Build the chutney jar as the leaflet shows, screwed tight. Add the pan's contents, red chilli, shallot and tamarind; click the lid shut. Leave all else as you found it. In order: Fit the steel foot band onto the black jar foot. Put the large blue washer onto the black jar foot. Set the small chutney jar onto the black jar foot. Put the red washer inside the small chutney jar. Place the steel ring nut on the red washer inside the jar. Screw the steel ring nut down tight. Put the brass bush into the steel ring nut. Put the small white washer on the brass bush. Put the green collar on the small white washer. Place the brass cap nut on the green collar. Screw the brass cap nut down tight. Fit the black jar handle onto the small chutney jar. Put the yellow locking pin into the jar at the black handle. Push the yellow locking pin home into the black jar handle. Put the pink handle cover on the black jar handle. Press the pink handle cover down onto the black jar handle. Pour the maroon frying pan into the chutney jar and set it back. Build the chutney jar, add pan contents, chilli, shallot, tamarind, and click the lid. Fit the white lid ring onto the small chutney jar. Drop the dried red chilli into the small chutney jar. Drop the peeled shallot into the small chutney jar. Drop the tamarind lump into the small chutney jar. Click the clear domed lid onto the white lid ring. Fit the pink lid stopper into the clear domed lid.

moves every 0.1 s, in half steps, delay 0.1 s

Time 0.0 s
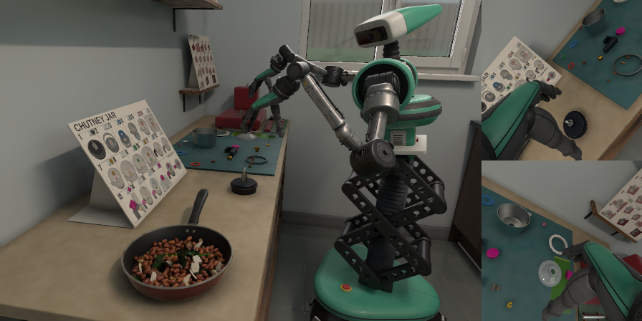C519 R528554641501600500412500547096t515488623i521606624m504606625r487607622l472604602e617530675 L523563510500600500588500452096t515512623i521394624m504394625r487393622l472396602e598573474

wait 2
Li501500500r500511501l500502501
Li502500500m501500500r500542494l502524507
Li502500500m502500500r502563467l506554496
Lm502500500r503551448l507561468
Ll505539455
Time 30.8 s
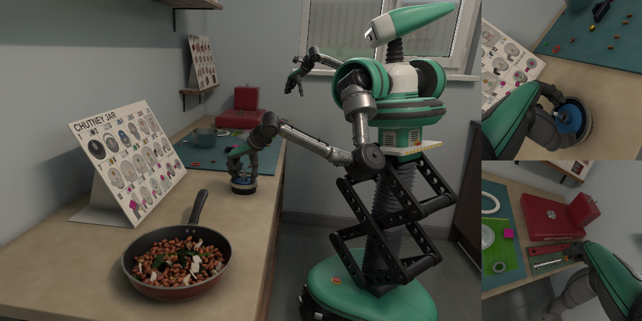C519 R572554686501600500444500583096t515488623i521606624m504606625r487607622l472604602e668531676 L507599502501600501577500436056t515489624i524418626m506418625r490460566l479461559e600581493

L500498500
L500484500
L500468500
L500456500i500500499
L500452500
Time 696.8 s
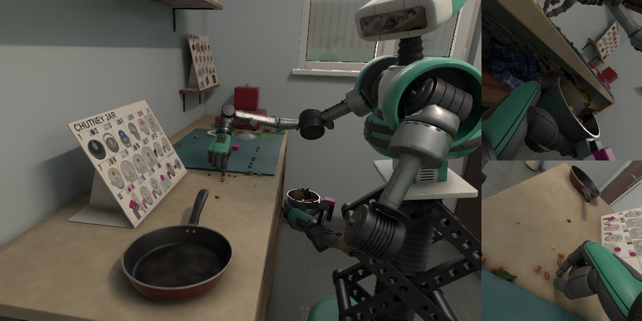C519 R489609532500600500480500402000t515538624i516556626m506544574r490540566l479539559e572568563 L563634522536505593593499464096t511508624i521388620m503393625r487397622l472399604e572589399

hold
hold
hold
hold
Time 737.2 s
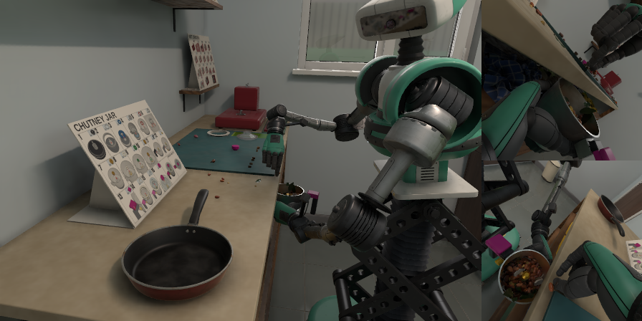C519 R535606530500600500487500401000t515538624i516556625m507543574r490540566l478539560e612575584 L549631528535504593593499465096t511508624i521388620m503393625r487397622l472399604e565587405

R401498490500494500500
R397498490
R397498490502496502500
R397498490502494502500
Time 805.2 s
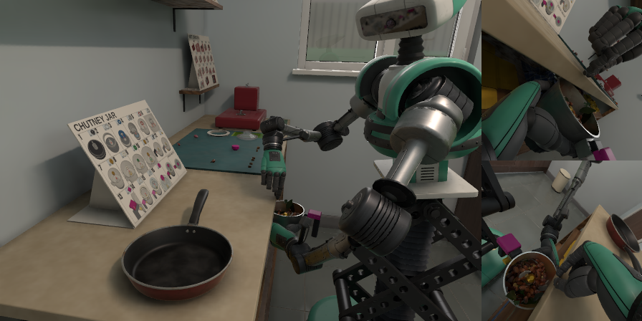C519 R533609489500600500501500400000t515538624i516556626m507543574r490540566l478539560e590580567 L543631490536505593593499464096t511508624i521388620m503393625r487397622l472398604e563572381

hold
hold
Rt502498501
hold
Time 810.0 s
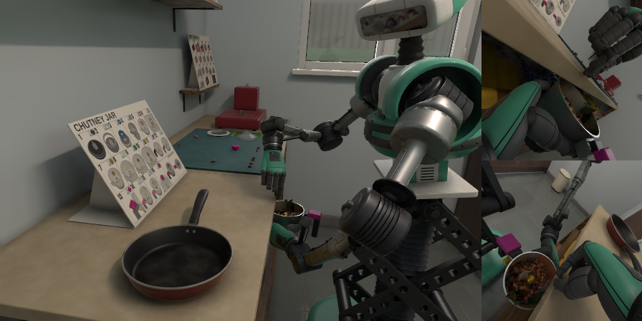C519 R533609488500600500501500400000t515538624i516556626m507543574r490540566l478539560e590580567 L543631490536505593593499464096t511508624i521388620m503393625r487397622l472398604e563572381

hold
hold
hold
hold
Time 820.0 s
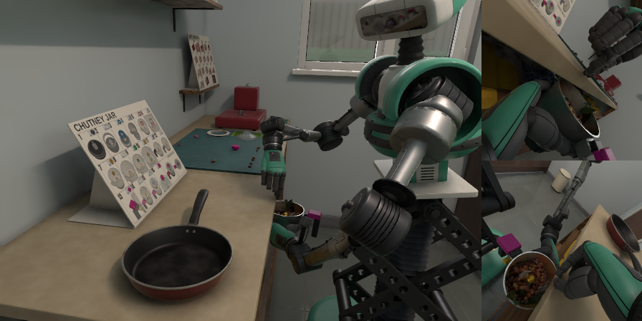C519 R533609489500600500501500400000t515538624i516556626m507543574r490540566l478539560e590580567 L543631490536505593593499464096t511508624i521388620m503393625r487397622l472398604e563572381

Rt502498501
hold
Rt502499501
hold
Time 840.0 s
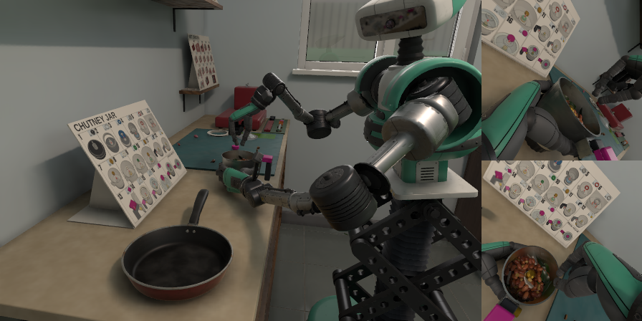C519 R502576521500600500400500509000t515538625i516556626m507544575r490540566l479539560e580569571 L504595511522504597598498478096t513508624i521389620m503394624r487397622l472399604e550565388

hold
hold
hold
hold
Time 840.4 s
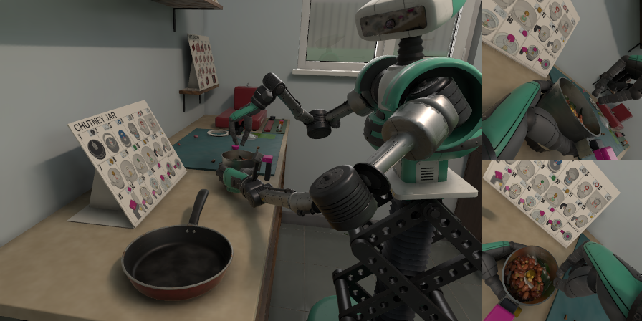C519 R502576521500600500400500509000t515538625i516556626m507544575r490540566l479539560e580569571 L504595511522504597598498478096t513508624i521389620m503394624r487397622l472399604e550565388

hold
hold
hold
hold
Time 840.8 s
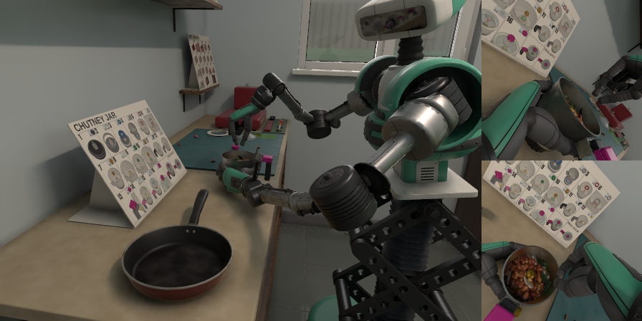C519 R502576521500600500400500509000t515538625i516556626m507544575r490540566l479539560e580569571 L504595511522504597598498478096t513508624i521389620m503394624r487397622l472399604e550565388

hold
hold
hold
hold
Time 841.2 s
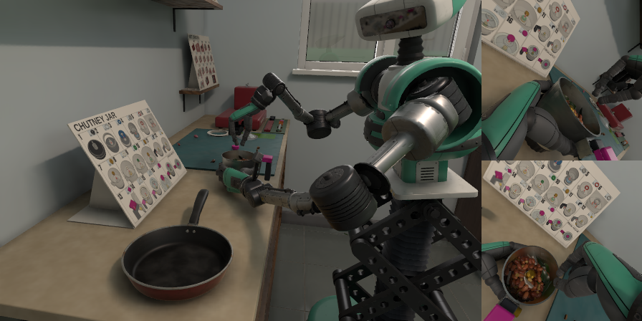C519 R502576521500600500400500509000t515538625i516556626m507544575r490540566l479539560e580569571 L504595511522504597598498478096t513508624i521389620m503394624r487397622l472399604e550565388

hold
hold
hold
hold
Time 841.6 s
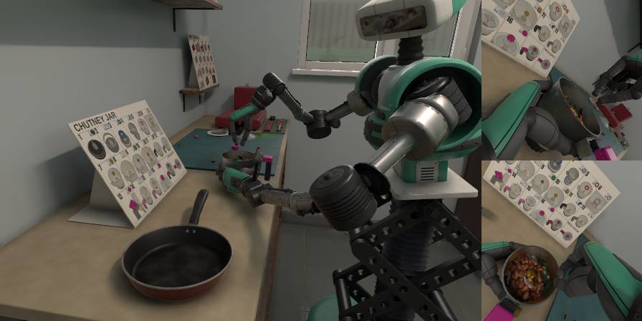C519 R502576521500600500400500509000t515538625i516556626m507544575r490540566l479539560e580569571 L504595511522504597598498478096t513508624i521389620m503394624r487397622l472399604e550565388

hold
hold
hold
hold
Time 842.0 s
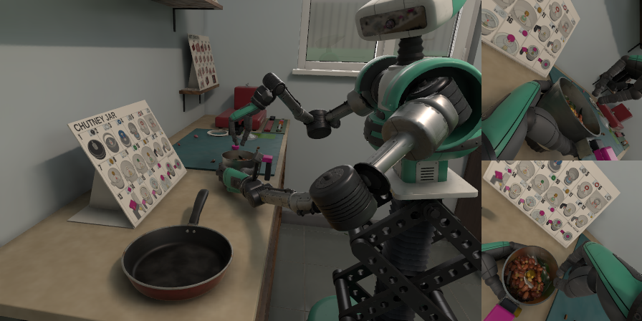C519 R502576521500600500400500509000t515538625i516556626m507544575r490540566l479539560e580569571 L504595511522504597598498478096t513508624i521389620m503394624r487397622l472399604e550565388

hold
hold
hold
hold
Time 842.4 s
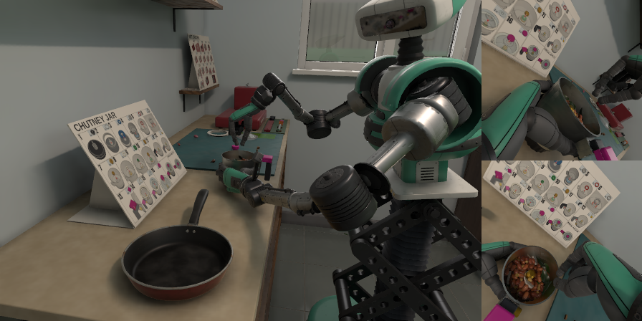C519 R502576521500600500400500509000t515538625i516556626m507544575r490540566l479539560e580569571 L504595511522504597598498478096t513508624i521389620m503394624r487397622l472399604e550565388

hold
hold
hold
hold
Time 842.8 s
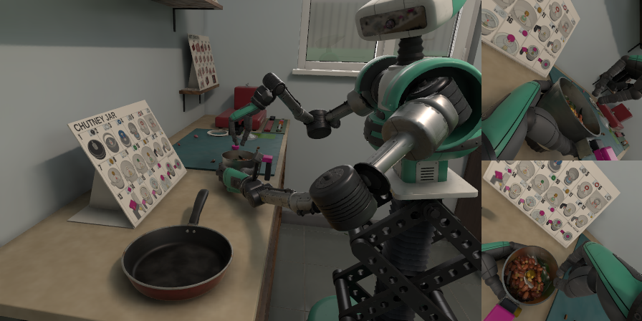C519 R502576521500600500400500509000t515538625i516556626m507544575r490540566l479539560e580569571 L504595511522504597598498478096t513508624i521389620m503394624r487397622l472399604e550565388

hold
hold
hold
hold
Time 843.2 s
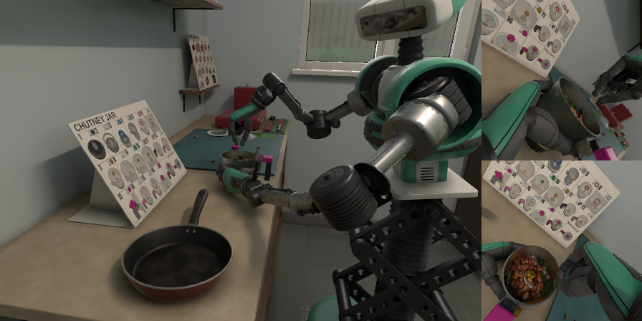C519 R502576521500600500400500509000t515538625i516556626m507544575r490540566l479539560e580569571 L504595511522504597598498478096t513508624i521389620m503394624r487397622l472399604e550565388

hold
hold
hold
hold
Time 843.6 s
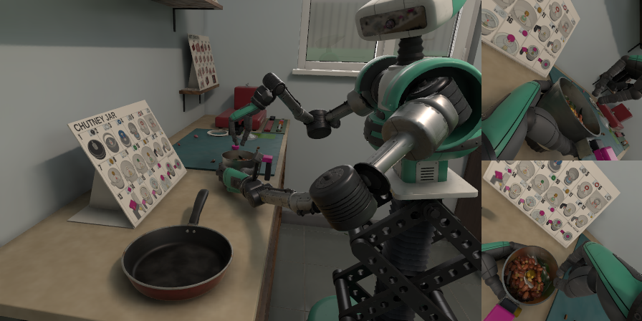C519 R502576521500600500400500509000t515538625i516556626m507544575r490540566l479539560e580569571 L504595511522504597598498478096t513508624i521389620m503394624r487397622l472399604e550565388

hold
hold
hold
hold
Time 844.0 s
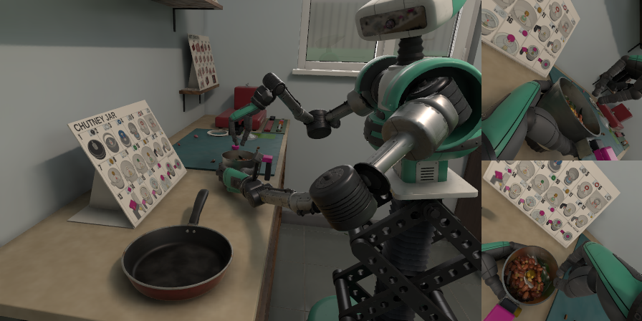C519 R502576521500600500400500509000t515538625i516556626m507544575r490540566l479539560e580569571 L504595511522504597598498478096t513508624i521389620m503394624r487397622l472399604e550565388

hold
hold
hold
hold
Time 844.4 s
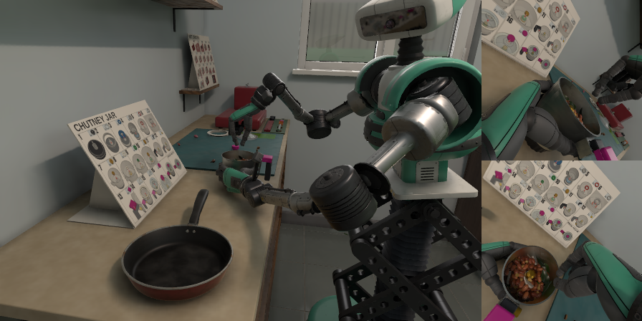C519 R502576521500600500400500509000t515538625i516556626m507544575r490540566l479539560e580569571 L504595511522504597598498478096t513508624i521389620m503394624r487397622l472399604e550565388

hold
hold
hold
hold
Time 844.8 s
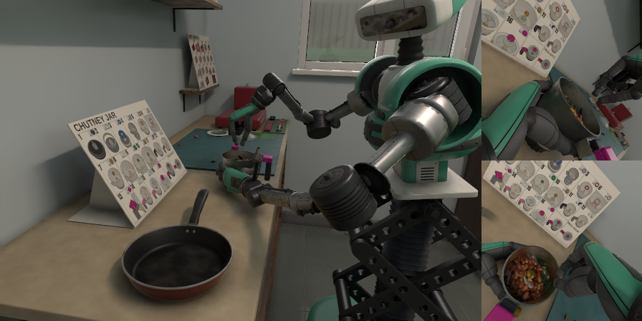C519 R502576521500600500400500509000t515538625i516556626m507544575r490540566l479539560e580569571 L504595511522504597598498478096t513508624i521389620m503394624r487397622l472399604e550565388

hold
hold
hold
hold
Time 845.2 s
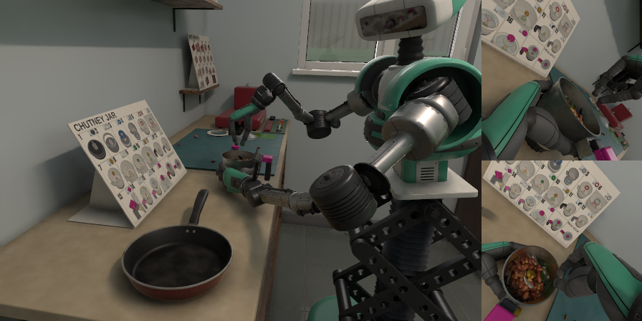C519 R502576521500600500400500509000t515538625i516556626m507544575r490540566l479539560e580569571 L504595511522504597598498478096t513508624i521389620m503394624r487397622l472399604e550565388

hold
hold
hold
hold
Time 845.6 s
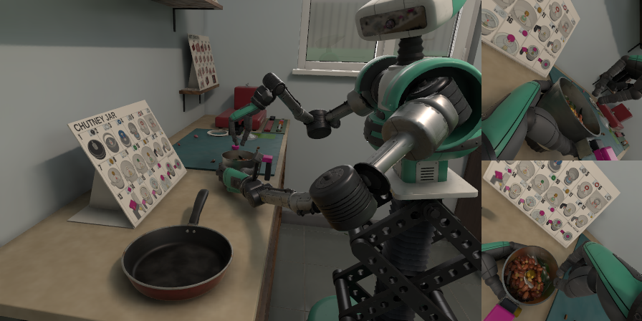C519 R502576521500600500400500509000t515538625i516556626m507544575r490540566l479539560e580569571 L504595511522504597598498478096t513508624i521389620m503394624r487397622l472399604e550565388

hold
hold
hold
hold
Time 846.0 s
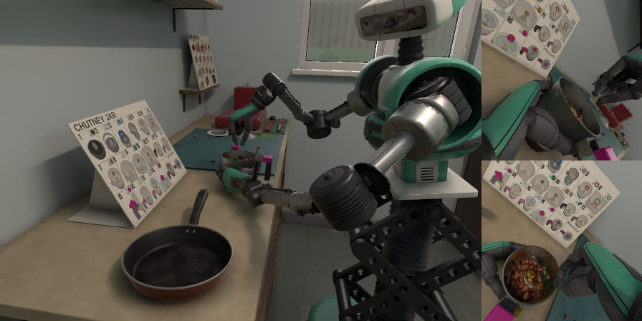C519 R502576521500600500400500509000t515538625i516556626m507544575r490540566l479539560e580569571 L504595511522504597598498478096t513508624i521389620m503394624r487397622l472399604e550565388

hold
hold
hold
hold
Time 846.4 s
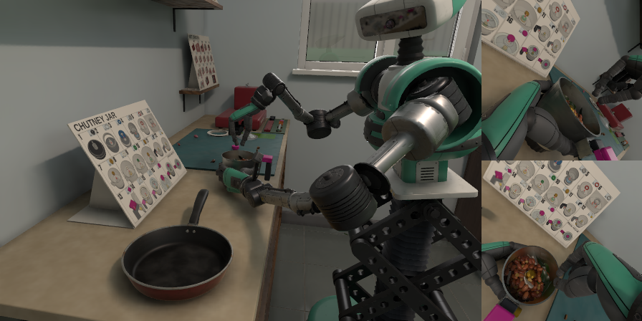C519 R502576521500600500400500509000t515538625i516556626m507544575r490540566l479539560e580569571 L504595511522504597598498478096t513508624i521389620m503394624r487397622l472399604e550565388

hold
hold
hold
hold
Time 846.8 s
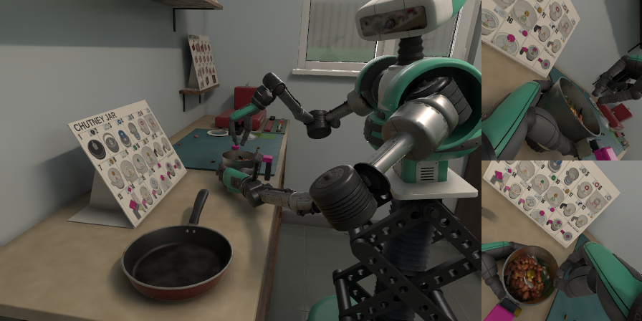C519 R502576521500600500400500509000t515538625i516556626m507544575r490540566l479539560e580569571 L504595511522504597598498478096t513508624i521389620m503394624r487397622l472399604e550565388

hold
hold
hold
hold
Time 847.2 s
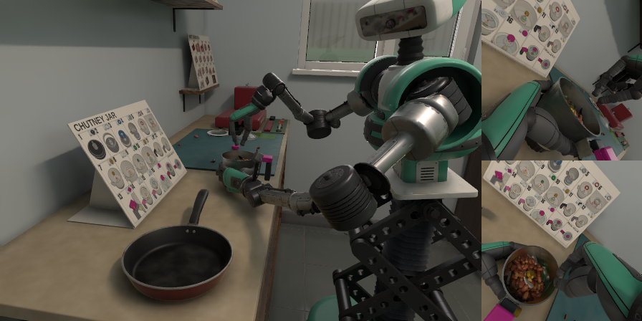C519 R502576521500600500400500509000t515538625i516556626m507544575r490540566l479539560e580569571 L504595511522504597598498478096t513508624i521389620m503394624r487397622l472399604e550565388

hold
hold
hold
hold
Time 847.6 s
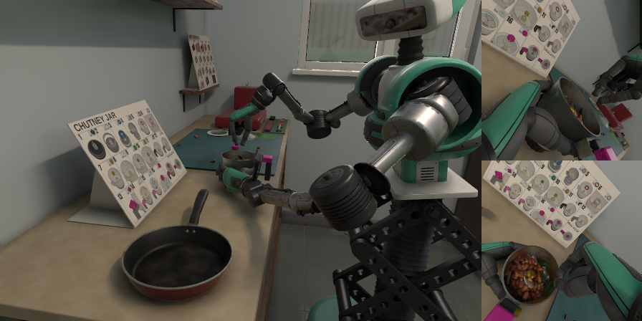C519 R502576521500600500400500509000t515538625i516556626m507544575r490540566l479539560e580569571 L504595511522504597598498478096t513508624i521389620m503394624r487397622l472399604e550565388

hold
hold
hold
hold
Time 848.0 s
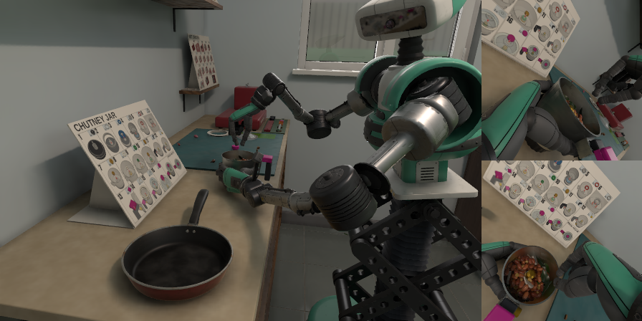C519 R502576521500600500400500509000t515538625i516556626m507544575r490540566l479539560e580569571 L504595511522504597598498478096t513508624i521389620m503394624r487397622l472399604e550565388

hold
hold
hold
hold
